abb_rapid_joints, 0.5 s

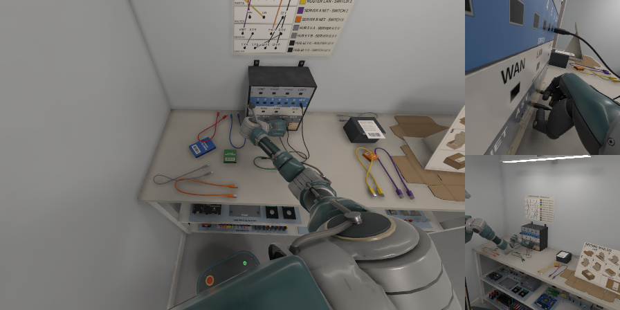R joints 29 29 -26 71 -28 -98 127, 578 -462 31, 34 -49 -80, -40 -85 35, 9, tips 18 30 106, 18 64 107, 6 44 74, -10 41 65, -22 40 59. Torso joints 722. Base. Camera 121 -31 633, 53 -21 -82, -37 -93 0
MoveAbsJ [28.8,29.0,-25.5,70.5,-28.3,-97.6,127.4], vmax, fine, tool0;
g_MoveTo 8.9;
Set_thumb [17.9,30.0,106.5];
Set_index [17.9,64.1,107.4];
Set_middle [6.1,43.7,73.7];
Set_ring [-10.1,41.0,65.3];
Set_little [-21.9,40.0,58.9];
Set_torso [722.0];
Set_base [0.0,0.0,0.0];

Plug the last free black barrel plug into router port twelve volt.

MoveAbsJ [26.2,29.9,-25.0,77.7,-28.5,-102.1,125.8], vmax, fine, tool0;
g_MoveTo 8.6;
Set_thumb [17.7,29.8,106.5];
Set_index [17.8,63.7,107.4];
Set_middle [6.1,43.8,74.0];
Set_ring [-10.1,40.0,65.9];
Set_little [-20.9,39.0,59.8];
